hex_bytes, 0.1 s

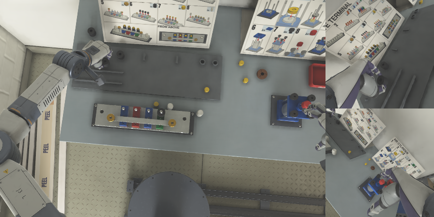R 467 845 73, 0 100 0, -22 0 98, 96, tips 15 -12 123, 21 106 124, 4 106 125, -13 107 122, -28 104 102. L -203 1022 341, 0 100 -1, -57 -1 -82, 12, tips 15 -28 124, 16 -66 126, 6 -43 65, -9 -41 57, -21 -39 52. Camera 1078, 1 99 16, 100 -1 0

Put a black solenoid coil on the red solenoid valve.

8008008008008008000008008008008008008008008008008008008008008008008AA84B7278027FF7C7FFF8008008008008008008008008007F57F27F37FB7F37F6
